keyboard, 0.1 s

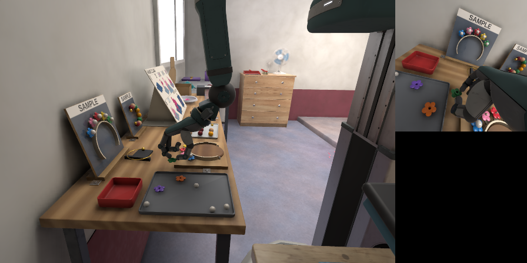R -68 293 562, -13 95 -30, -93 -1 37, 7, tips 18 30 107, 18 61 109, 7 43 70. Base. Camera 327, 0 34 94, 100 -1 0

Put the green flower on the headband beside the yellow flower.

> a1 r1 x2
